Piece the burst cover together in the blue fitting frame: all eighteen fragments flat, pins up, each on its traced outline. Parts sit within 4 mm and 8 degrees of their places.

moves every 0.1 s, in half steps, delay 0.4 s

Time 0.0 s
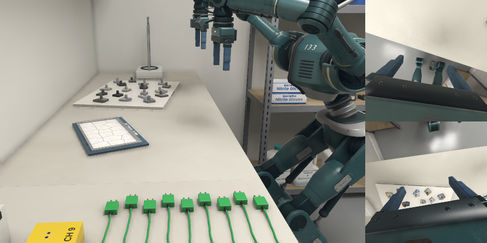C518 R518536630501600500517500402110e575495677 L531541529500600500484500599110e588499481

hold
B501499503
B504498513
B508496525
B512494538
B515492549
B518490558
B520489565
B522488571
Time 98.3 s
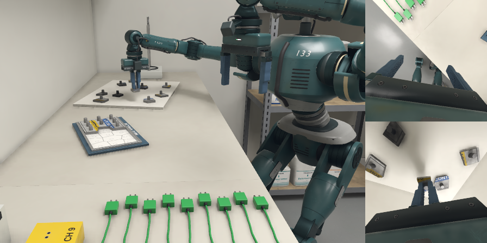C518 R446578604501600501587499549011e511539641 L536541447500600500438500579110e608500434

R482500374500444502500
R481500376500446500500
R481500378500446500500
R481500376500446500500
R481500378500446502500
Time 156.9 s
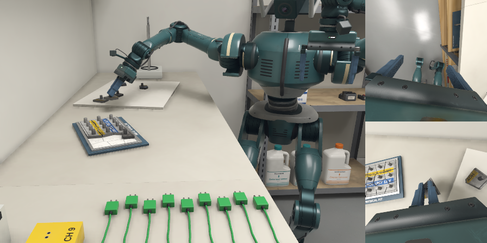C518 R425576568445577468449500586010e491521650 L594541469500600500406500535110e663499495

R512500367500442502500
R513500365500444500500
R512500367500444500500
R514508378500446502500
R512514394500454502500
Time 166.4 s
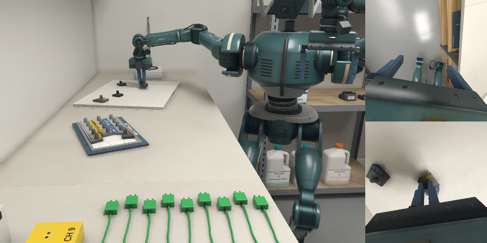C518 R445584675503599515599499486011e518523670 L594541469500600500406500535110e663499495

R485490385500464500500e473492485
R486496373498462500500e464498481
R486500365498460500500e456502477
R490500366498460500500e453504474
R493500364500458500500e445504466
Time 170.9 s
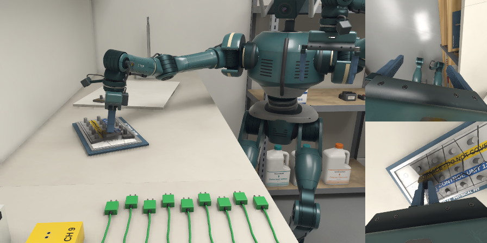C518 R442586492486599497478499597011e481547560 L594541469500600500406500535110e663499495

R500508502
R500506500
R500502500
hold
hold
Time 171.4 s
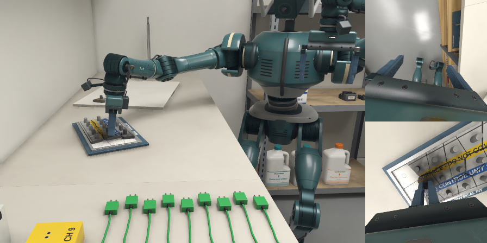C518 R442589493487599498478499597011e481548561 L594541469500600500406500535110e663499495

R500500500500500500513
hold
hold
hold
hold
hold
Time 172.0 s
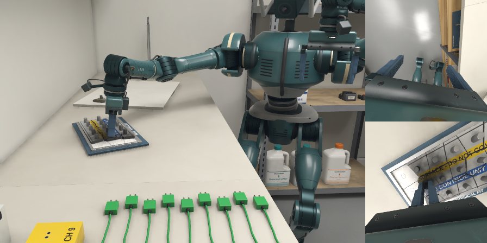C518 R442590493487599498478499597015e481549561 L594541469500600500406500535110e663499495

R500490500
R500480500
R500474500
R500470502
R498468518
R495470536500504498500
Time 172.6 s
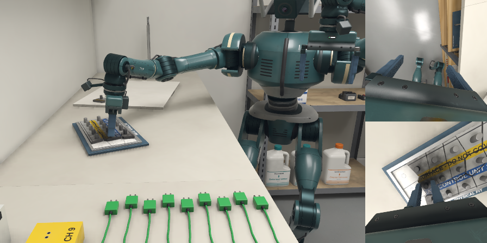C518 R442589493487599497478499598024e480548561 L594541469500600500406500535110e663499495

R491474562500506498500
R488476583500508498500
R485486603501510496500
R482496615499512496500
R482500623501512496500
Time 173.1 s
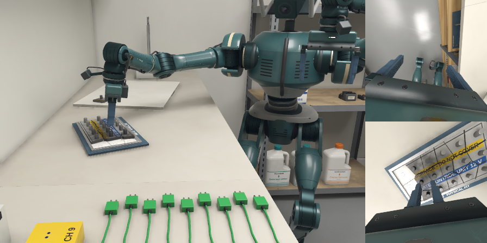C518 R441581498487599498479500598024e479546564 L594541469500600500406500535110e663499495

R481500625501512494500
R482500623501512494500
R480502623501512496500
R481502625501512496500
R482500623499512496500
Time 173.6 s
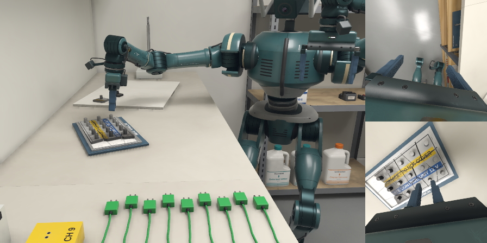C518 R437578525489599499488500599024e470547591 L594541469500600500406500535110e663499495

R482500621499512496500
R482500623501512494500e536454587
R480500623501512496500e540460578
R480500623499512496500
R482498621499512496500
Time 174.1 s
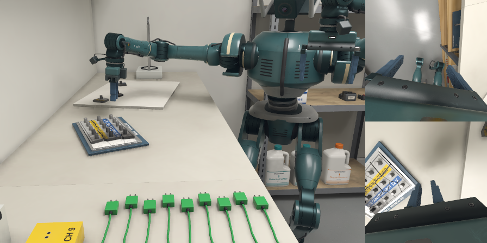C518 R432578561493600500500500600024e473539622 L594541469500600500406500535110e663499495

R482500621501512496500
R482500623501512496500e536484544
R481502619501512496500e532494537
R483506611500510498500
R486510599500510498500
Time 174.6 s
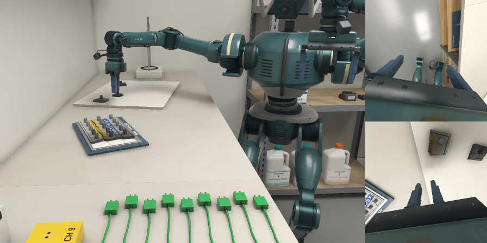C518 R427578595497600500512500599024e484527643 L594541469500600500406500535110e663499495

R488510580500508498500
R490510557500506498500
R495508538
R497504522
R498502508
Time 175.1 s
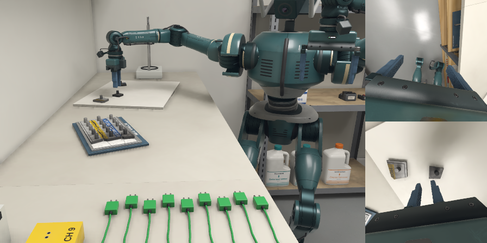C518 R423579622499600500521500598024e492524652 L594541469500600500406500535110e663499495

hold
hold
R500500500
R500502500
R500512500
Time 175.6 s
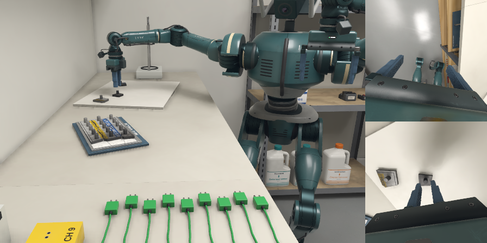C518 R421581632500600500524500597024e493524653 L594541469500600500406500535110e663499495

R500526498
R500532498
R500530500
R500522500
R500514500
R500506500
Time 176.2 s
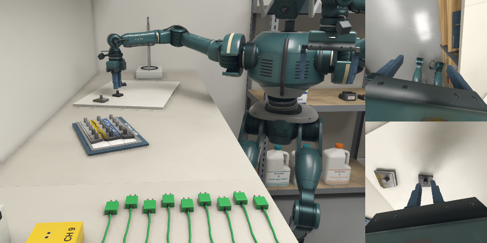C518 R421584632500600501524499597024e493525653 L594541469500600500406500535110e663499495

R500502500
hold
R500500500502502500476
hold
R500500500500500500500
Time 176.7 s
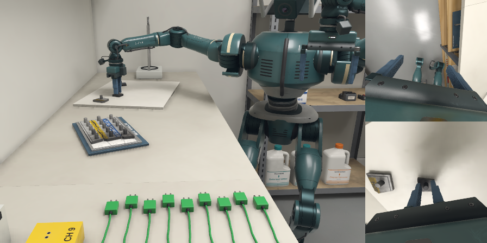C518 R421589632500600500524499597024e492526653 L594541469500600500406500535110e663499495

hold
hold
hold
R500488500e501504502
R500476500
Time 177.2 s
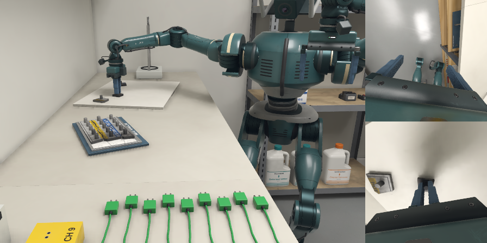C518 R421589632500600501524499597011e492526653 L594541469500600500406500535110e663499495

R500468500
R500464498
R504468483500496500500
R509478463500492500500
R515482438500488500500
R521484415500486498500
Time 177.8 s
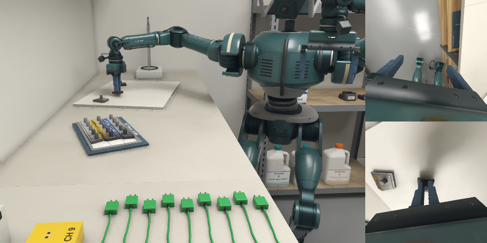C518 R421586631500600501524499597011e493526653 L594541469500600500406500535110e663499495

R527490391499482498500e480510481
R530498378498478500500
R529500373500476500500
R532500372500476500500
R532500372498478500500
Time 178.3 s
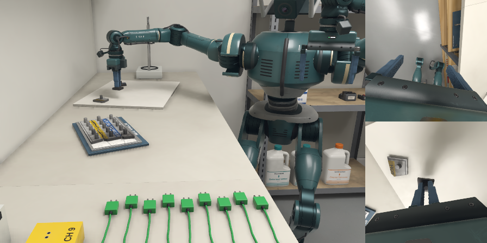C518 R424578619500600501516499599011e491523651 L594541469500600500406500535110e663499495

R531500374498478500500
R531500376500478500500
R531500374500476500500
R531500374500476500500
R532500372498478500500
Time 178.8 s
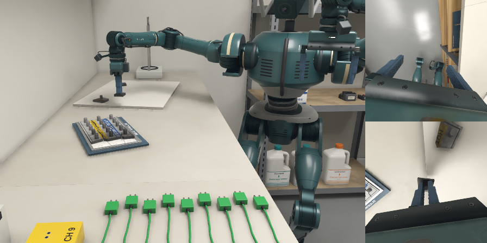C518 R433578585500600501495499600011e482528640 L594541469500600500406500535110e663499495

R531500374498478500500e478548387
R532500372500476500500e489534380
R532498372500476502500
R531500374500478502500
R531500374500478500500e518496385
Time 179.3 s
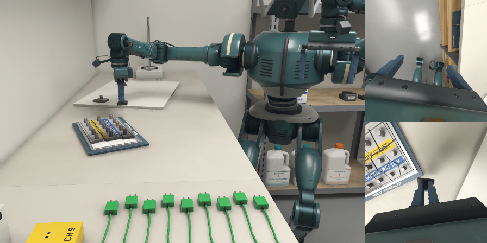C518 R441578550500600501474499596011e471542616 L594541469500600500406500535110e663499495

R531502376500478500500
R527506383498478501500
R526516395498480501500
R518520418498486501500
R513520439498490501500
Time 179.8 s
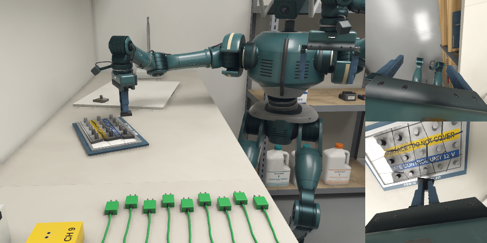C518 R450578516501600501453499588011e472547583 L594541469500600500406500535110e663499495

R507516463500492500500
R505512479
R502518490
R499524498
R498518501
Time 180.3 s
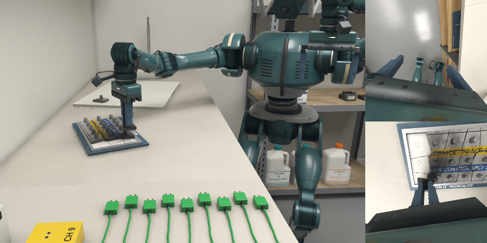C518 R456582491500600500440500580011e481544559 L594541469500600500406500535110e663499495

hold
hold
R500500500
hold
R500504500498498501500
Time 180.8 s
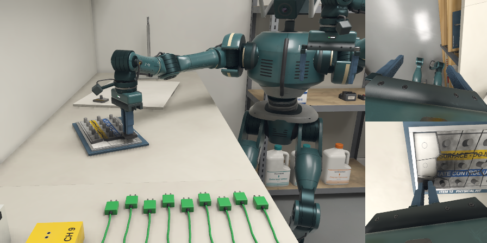C518 R457586488500600501439499579011e483546556 L594541469500600500406500535110e663499495

R500508500
R500510500
R502510499
R504510499
R504510501
R502508500
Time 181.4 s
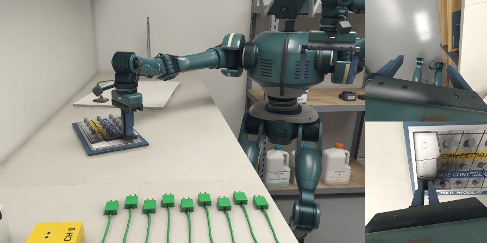C518 R457587488499600500438500578011e483546557 L594541469500600500406500535110e663499495

R500506500
R500504500
hold
hold
R500502500500500500513
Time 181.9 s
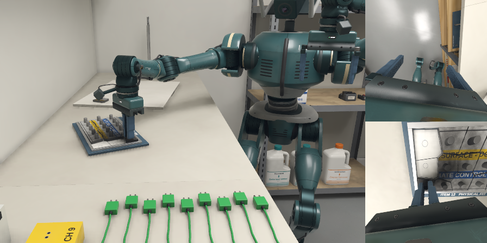C518 R457590488499600500438500578011e483548558 L594541469500600500406500535110e663499495

hold
hold
hold
hold
hold
R500490500
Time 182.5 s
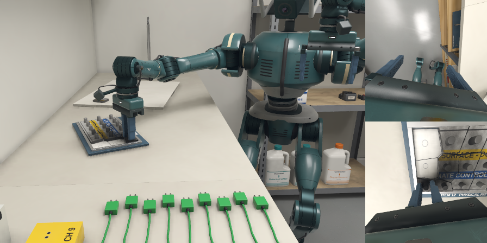C518 R457591488499600500438500578024e483548558 L594541469500600500406500535110e663499495

R500480500
R500472500
R500470502
R494468515500508500500
R486468532500518502500
R474468555497530505500
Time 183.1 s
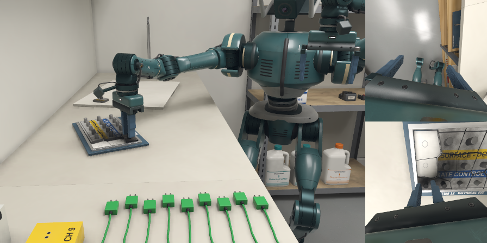C518 R457588488499600500438500578024e483547557 L594541469500600500406500535110e663499495

R463472575496542507500
R456484594496552507500
R451494605498558510500
R447500613500560510500
R447500613500560510500
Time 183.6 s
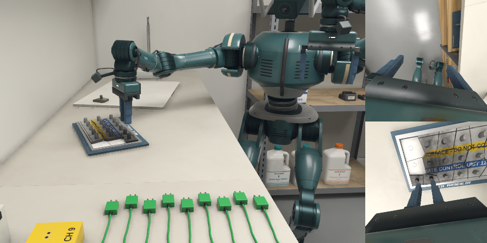C518 R453579497496600498452500588024e479545564 L594541469500600500406500535110e663499495

R449502615500562510500
R449500615501562511500
R449500613503560511500
R451500614505560512500
R451500616506560510500
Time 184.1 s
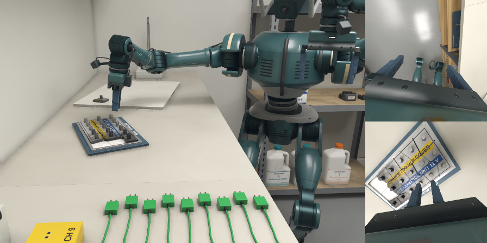C518 R439577526486599501505500600024e470546590 L594541469500600500406500535110e663499495

R451500616506560508500
R453500616508560508500
R455500616511560507500
R455500616511562507500
R455502616511560507500
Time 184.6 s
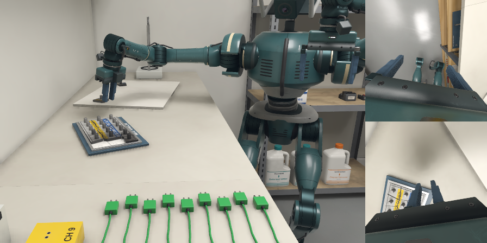C518 R426577557480597515559500581024e470543612 L594541469500600500406500535110e663499495

R459504605511554505500
R465508592510548502500
R474510572508540502500
R481510553506530501500
R487508534504518501500
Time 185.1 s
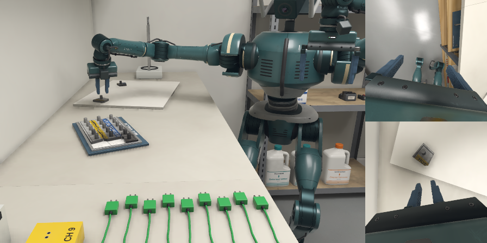C518 R413578589488594533593499536024e473539622 L594541469500600500406500535110e663499495

R491504518504508501500
R496502507502504500500
hold
hold
hold
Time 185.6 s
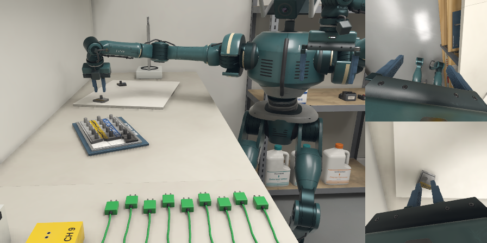C518 R408580604498592540600499508024e472540621 L594541469500600500406500535110e663499495

hold
R499512506
R499526512
R499532514
R499530514
R500522510
R500514506500498500500
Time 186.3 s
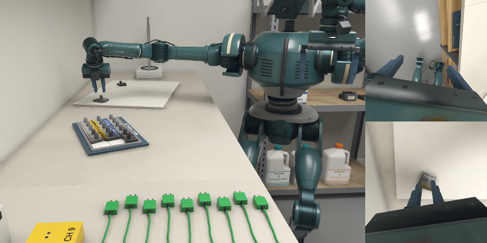C518 R407581605498591541600499507024e472540621 L594541469500600500406500535110e663499495

R501508504
hold
hold
R500500498500500500476
hold
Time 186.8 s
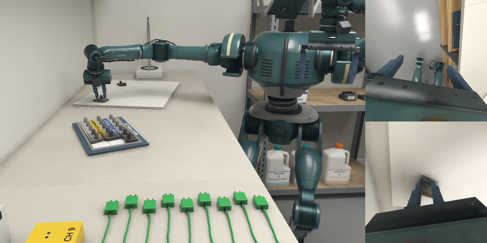C518 R407588608498591541600499507024e473539624 L594541469500600500406500535110e663499495

hold
hold
hold
hold
hold
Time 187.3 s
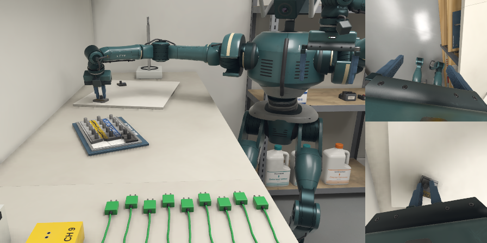C518 R407588608498591541600499508013e473539624 L594541469500600500406500535110e663499495

hold
R500488500
R500476500
R500466500
R500464498
R502470484500492500500
R506478468500480500500
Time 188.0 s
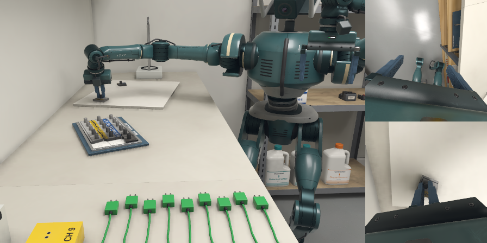C518 R407587608498591541600499508011e473539624 L594541469500600500406500535110e663499495

R510480445502468500500
R513480425500456500500
R518488403500446500500
R521496392500440500500
R522502386500436500500
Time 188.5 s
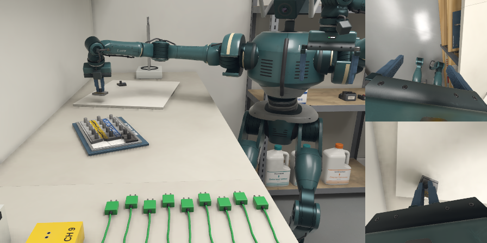C518 R408579604494591540598499518011e473539623 L594541469500600500406500535110e663499495

R521502384498434500500
R523500384498434500500
R523500384500436500500e491510461
R525500383500434500500
R526498381500434500500
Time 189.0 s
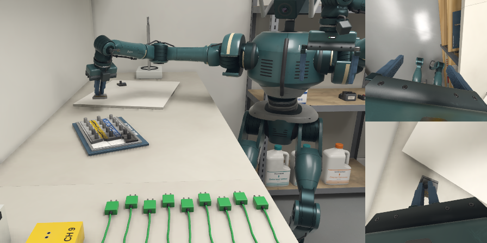C518 R413577576473591532575499566011e472541619 L594541469500600500406500535110e663499495

R525500383500436500500
R527500385498436500500
R527500385498436500500
R528500385500436500500
R529500384500436500500
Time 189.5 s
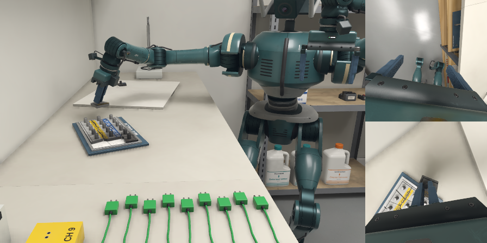C518 R420577544460591510523499597011e470544607 L594541469500600500406500535110e663499495

R529500382498434500500
R531500384498434500500
R530502386500436502500
R528508396500440502500
R528516406500446500500
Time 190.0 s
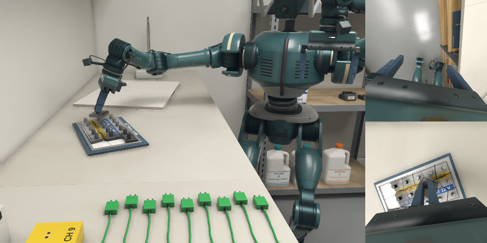C518 R427577512463592486463499593011e471548590 L594541469500600500406500535110e663499495

R520518429498458500500
R515516446498468500500
R510512467500480502500
R507510481500488502500
R502518492
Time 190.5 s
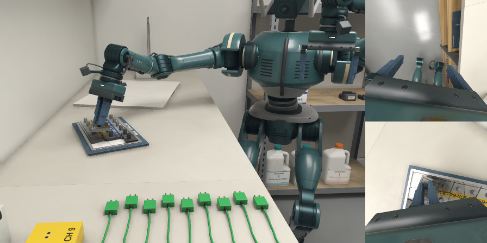C518 R435580484476592468420500560011e476548570 L594541469500600500406500535110e663499495

R500524498
R500518500
hold
hold
hold
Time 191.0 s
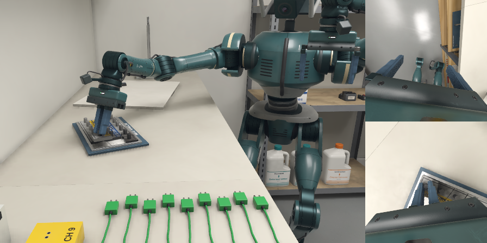C518 R437584477480591464412500548011e479548564 L594541469500600500406500535110e663499495

R500504500
R500508502
R500510502502500499500
R500510500
R500508498500500500500
R498510500
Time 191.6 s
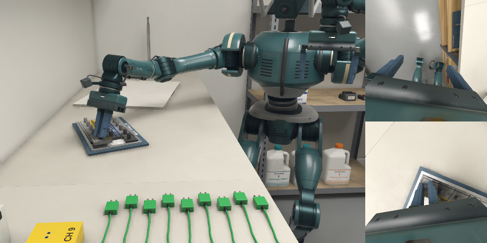C518 R437586477480591464412500548011e479550564 L594541469500600500406500535110e663499495

R496508499
R498506500
hold
hold
R500502500500500500513
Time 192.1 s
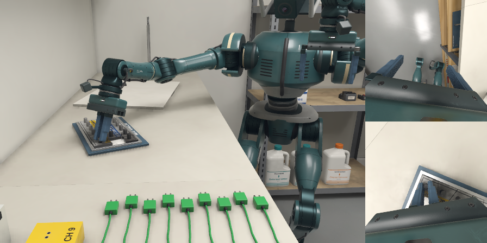C518 R437589477481592465412500548011e479550563 L594541469500600500406500535110e663499495

hold
hold
hold
hold
hold
